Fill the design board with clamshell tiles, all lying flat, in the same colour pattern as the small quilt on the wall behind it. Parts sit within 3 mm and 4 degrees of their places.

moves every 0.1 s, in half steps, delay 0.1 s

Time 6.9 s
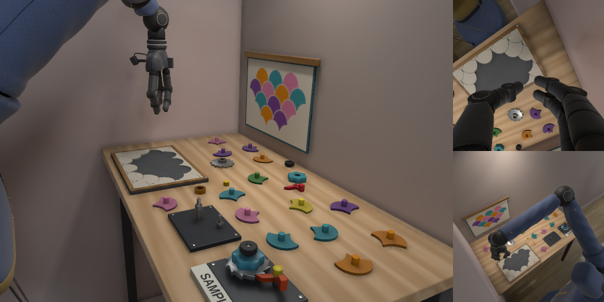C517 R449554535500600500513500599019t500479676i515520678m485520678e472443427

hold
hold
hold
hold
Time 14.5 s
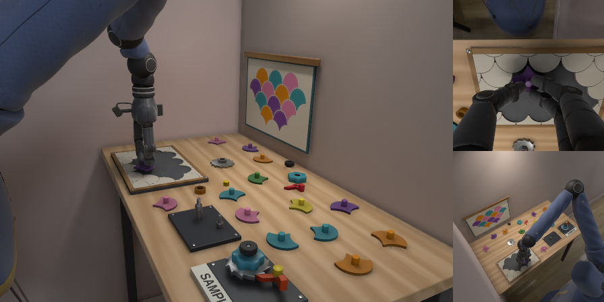C517 R447583494500600500461500592006t500484677i515514678m485511677e489448403

hold
hold
R497502501500504500500t500503499i500496499m500499500
R497506501500508500500t500504499m500498500
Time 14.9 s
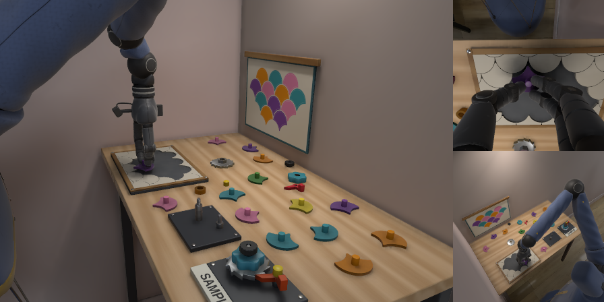C517 R447584494500600500463500593007t500484676i515514678m485512677e489448404

R497510501
R497510501
R495506497t500502499
R493504497
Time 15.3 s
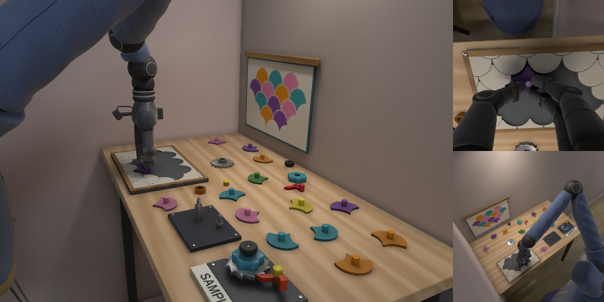C517 R447586494500600500465500594005t500485676i515514679m485510677e490450405

R493502497500498500500t500501500i500497499m500501500
R492502498500496500500t500501500
hold
Rt500501500i500498499
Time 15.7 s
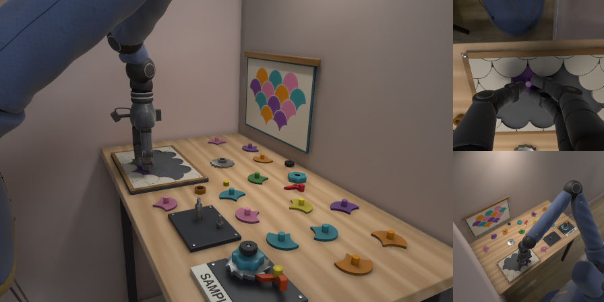C517 R446587493500600500463500593006t500484677i515514678m485511677e491450405

Rm500501500
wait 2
R498498499500496500500t500500499i500499500e497496501
R497498501500492500500t500499500i500501500e496494500
R497498501501492498500t500498500i500502500m500502500e498500499
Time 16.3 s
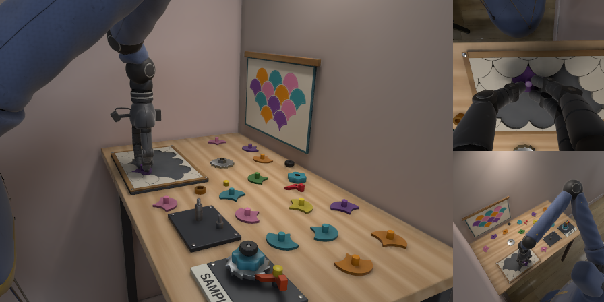C517 R446587493500600500460500592007t500483677i515514679m485512677e490449405

R497496501t500497500i500504500m500503500e501502498
R497490501500504500500t500495500i500505500m500505500
R501480503500510500500i500505500m500506500
R511464505500510500500i500503500
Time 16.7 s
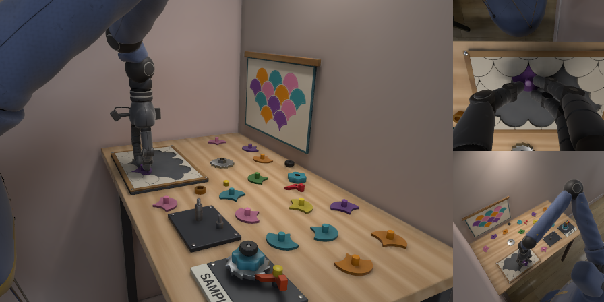C517 R446585493501600500462500593016t500479677i515519678m485516677e489448404

R528450511500508500500m500503501
R558456523501508498500m500502501e496488476
R586470533501510498500e501498487
R599484539501512498500e511508496
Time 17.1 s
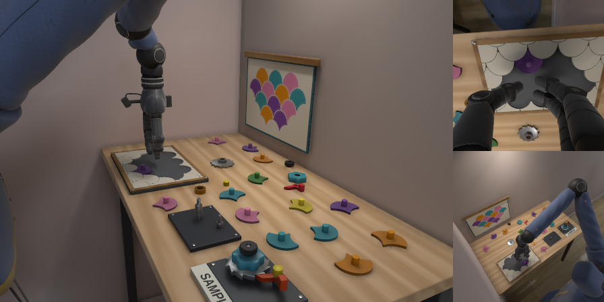C517 R459576498501600501469499595019t500478677i515520678m485520678e489446399

R603492539502512496500e512514503
R601496538502512496500e511516510
R600496540502512496500e511516514
R600498540502512496500e510518520
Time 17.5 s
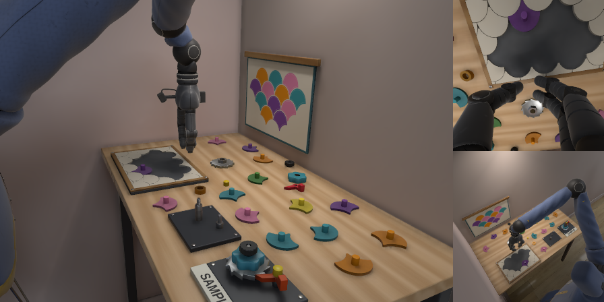C517 R482575507501600501478499598019t500478677i515520678m485520678e491449401

R600500540503512495500e511520523
R600498540503512495500e510520527
R601498538502512496500e507520532
R601500538502512496500e507524536
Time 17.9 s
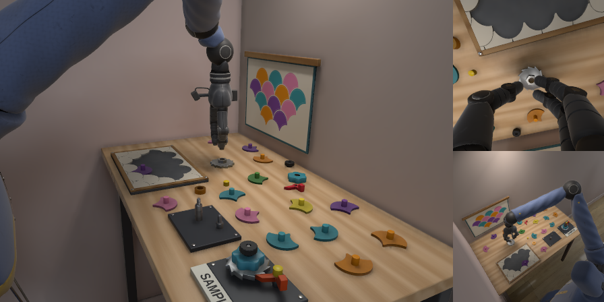C517 R506575515503600502487498599019t500478677i515520678m485520678e493453407

R600500540503512495500e507528541
R599504539503512495500e508530545
R595508538503510495500e517546543
R574514530502508496500e527558537
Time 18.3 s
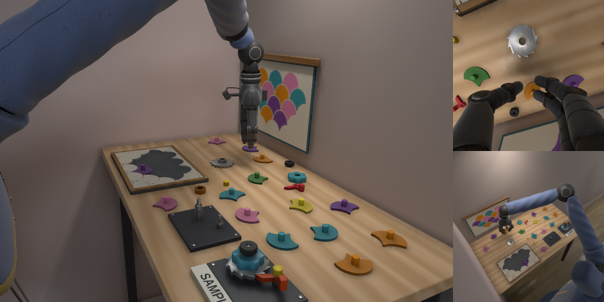C517 R528576523505600503496497600019t500478677i515520678m485520678e495460416

R552522520502506496500
R527518513
R505510504
R495504502
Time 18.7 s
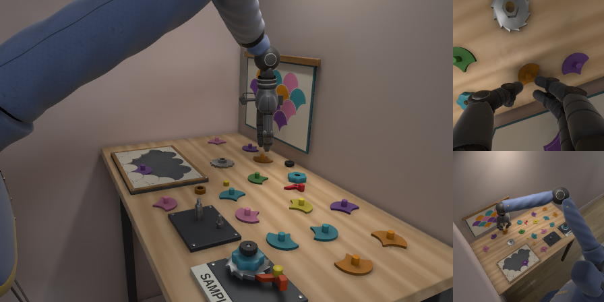C517 R536580526506600503498497600019t500478677i515520679m485520678e498466419

hold
hold
hold
R499506502
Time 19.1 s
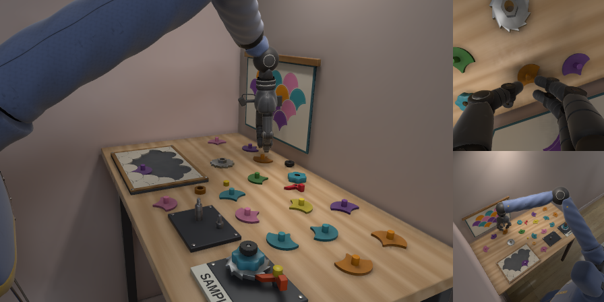C517 R536581526506600503498497600019t500478677i515520679m485520678e498467419

R499514502498502499500
R497520501
R497522501i500499500m500499500
R498520499t500503499i500496499m500497499
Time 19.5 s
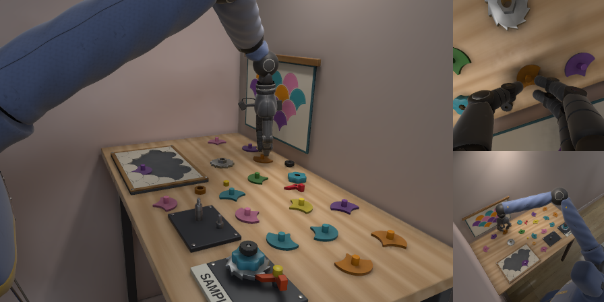C517 R536586526506600503499498600019t500478677i515520679m485520678e499469421

R497518501t500503500m500496500
R497512501t500505500i500494500m500495500
R497504501
Rt500501500i500499500m500499500
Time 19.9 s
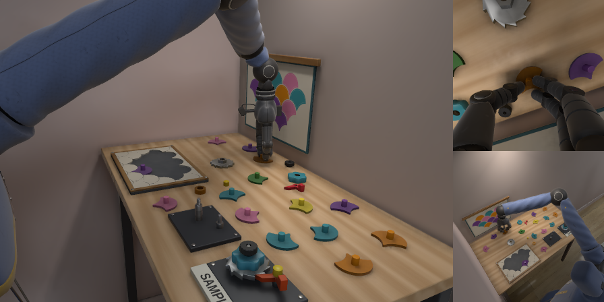C517 R536589526506600503499498600010t500483676i515515678m485515678e500471421

Rt500504499i500497499m500497499
Rm500497499
hold
Ri500497499
